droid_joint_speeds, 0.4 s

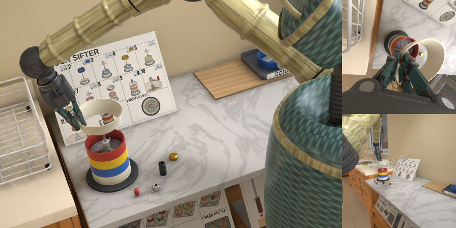R joints 130 -6 30 73 -28 -78 71, 816 30 247, -15 -25 -96, -53 -80 29, 10. Torso joints 628. Camera -258 927 1208, 51 -63 -58, -82 -56 -11

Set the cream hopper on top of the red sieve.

[-0.12, -0.02, -0.05, 0.06, -0.04, 0.17, 0.05, 1.00, 0.000]
